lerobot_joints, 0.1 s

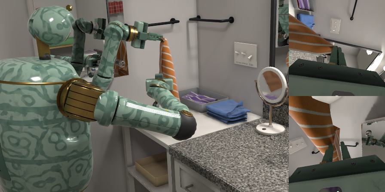R joints 70 28 -71 102 17 -30 66, 602 42 1122, 69 72 -6, -72 69 0, 24. L joints 68 -6 -15 103 39 -104 -53, 639 73 1305, 93 -28 -23, 20 -14 97, 2. Torso joints 334. Base. Camera -420 -1129 1508, 60 75 -28, 77 -63 -7
{"right_j1.pos": 70.4, "right_j2.pos": 27.8, "right_j3.pos": -70.6, "right_j4.pos": 102.1, "right_j5.pos": 16.5, "right_j6.pos": -30.2, "right_j7.pos": 65.7, "right_grip.pos": 22, "left_j1.pos": 68.1, "left_j2.pos": -6.2, "left_j3.pos": -14.7, "left_j4.pos": 102.8, "left_j5.pos": 39.0, "left_j6.pos": -103.9, "left_j7.pos": -53.4, "left_grip.pos": 2, "t1.pos": 334.4, "forward.pos": 0.0, "left.pos": 0.0, "turn_left.pos": 0.0}

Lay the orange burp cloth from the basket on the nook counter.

{"right_j1.pos": 70.6, "right_j2.pos": 26.4, "right_j3.pos": -70.7, "right_j4.pos": 100.2, "right_j5.pos": 16.3, "right_j6.pos": -29.6, "right_j7.pos": 65.3, "right_grip.pos": 22, "left_j1.pos": 68.1, "left_j2.pos": -6.2, "left_j3.pos": -14.7, "left_j4.pos": 102.9, "left_j5.pos": 39.0, "left_j6.pos": -103.9, "left_j7.pos": -53.4, "left_grip.pos": 0, "t1.pos": 334.4, "forward.pos": -0.2, "left.pos": 0.0, "turn_left.pos": 0.0}
